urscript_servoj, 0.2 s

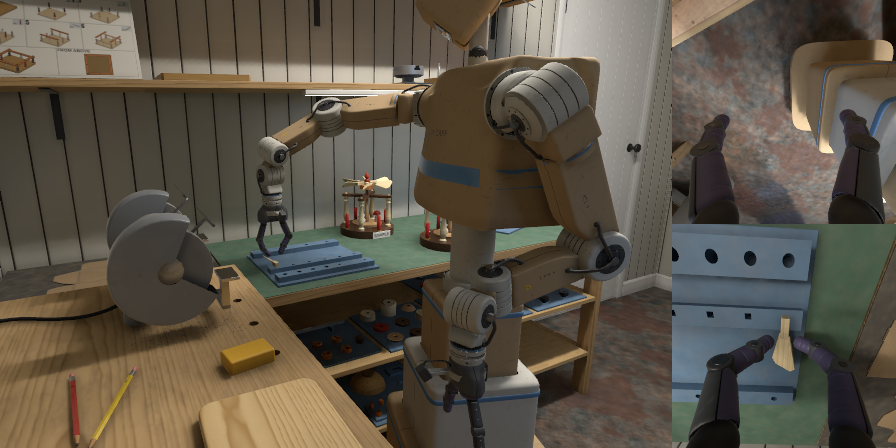R joints 89 31 -124 60 -58 16 103, 467 -383 852, 0 0 -100, 94 35 0, 22, tips 0 -20 146, 0 19 147. L joints -34 -8 0 114 32 -78 54, 130 290 705, 0 0 -100, 0 -100 0, 126, tips 0 75 146, 0 -74 147. Torso joints 558. Base. Camera 428 951 1263, -11 -96 -24, -99 12 -1
servoj([1.5557, 0.5466, -2.1675, 1.0393, -1.0184, 0.2752, 1.7918]) # right
rq_move(210) # right
set_thumb([0.000, -0.020, 0.146]) # right
set_index([0.000, 0.019, 0.147]) # right
servoj([-0.5886, -0.1387, 0.0086, 1.9954, 0.5567, -1.3603, 0.9382]) # left
rq_move(0) # left
set_thumb([0.000, 0.075, 0.146]) # left
set_index([0.000, -0.074, 0.147]) # left
set_torso([0.558])
set_base([0.000, 0.000, 0.0000])

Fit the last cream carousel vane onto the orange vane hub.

servoj([1.5555, 0.5418, -2.1683, 1.0310, -1.0197, 0.2798, 1.7893]) # right
set_base([0.000, 0.000, 0.0001])
